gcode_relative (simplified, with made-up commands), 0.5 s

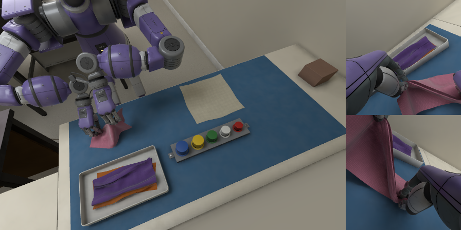R 398 -138 16, 10 2 -99, 95 -30 9, 0, tips 13 42 123, 24 52 126, 4 58 123, -13 51 121. L 447 -35 132, 5 1 -100, -100 2 -4, 0, tips 17 -50 121, 21 -63 125, 4 -59 124, -12 -58 122. Base. Camera 867 122 674, -53 12 -84, 35 93 -9

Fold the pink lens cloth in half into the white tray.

T1 G91 G1 X0.7 Y0.4 Z0.0 A0.1 B0.1 C0.0 S0.0
T1 M100 (index) 0.6 0.1 -0.1
